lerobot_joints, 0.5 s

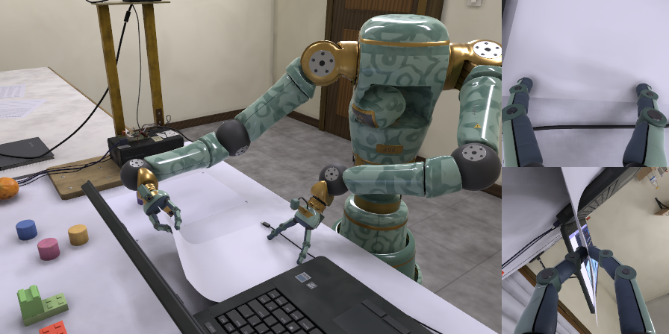R joints 18 46 23 56 110 -84 -143, 412 -418 83, 67 69 -26, -48 67 57, 0, tips 0 -3 98, 0 6 99. L joints 67 -5 -105 91 -163 58 -18, 333 -215 8, 48 -52 -70, -73 -68 0, 83, tips 0 50 97, 0 -49 97. Torso joints 312. Camera 1028 -155 500, -90 -17 -41, -18 98 0
{"right_j1.pos": 17.5, "right_j2.pos": 45.6, "right_j3.pos": 22.6, "right_j4.pos": 56.4, "right_j5.pos": 110.1, "right_j6.pos": -84.1, "right_j7.pos": -143.1, "right_grip.pos": 0, "right_thumb_x.pos": 0.0, "right_thumb_y.pos": -2.7, "right_thumb_z.pos": 98.1, "right_index_x.pos": 0.0, "right_index_y.pos": 6.1, "right_index_z.pos": 98.9, "left_j1.pos": 67.2, "left_j2.pos": -4.9, "left_j3.pos": -105.4, "left_j4.pos": 90.8, "left_j5.pos": -163.3, "left_j6.pos": 58.0, "left_j7.pos": -17.8, "left_grip.pos": 100, "left_thumb_x.pos": 0.0, "left_thumb_y.pos": 49.7, "left_thumb_z.pos": 96.5, "left_index_x.pos": 0.0, "left_index_y.pos": -49.4, "left_index_z.pos": 96.5, "t1.pos": 311.6}

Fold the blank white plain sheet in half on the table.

{"right_j1.pos": 10.0, "right_j2.pos": 50.3, "right_j3.pos": 21.6, "right_j4.pos": 71.2, "right_j5.pos": 105.5, "right_j6.pos": -82.1, "right_j7.pos": -148.4, "right_grip.pos": 0, "right_thumb_x.pos": 0.0, "right_thumb_y.pos": 3.7, "right_thumb_z.pos": 95.4, "right_index_x.pos": 0.0, "right_index_y.pos": -1.9, "right_index_z.pos": 95.7, "left_j1.pos": 67.1, "left_j2.pos": -5.0, "left_j3.pos": -105.6, "left_j4.pos": 90.3, "left_j5.pos": -163.2, "left_j6.pos": 57.8, "left_j7.pos": -17.9, "left_grip.pos": 88, "left_thumb_x.pos": 0.0, "left_thumb_y.pos": 46.9, "left_thumb_z.pos": 97.6, "left_index_x.pos": 0.0, "left_index_y.pos": -45.4, "left_index_z.pos": 98.5, "t1.pos": 311.0}
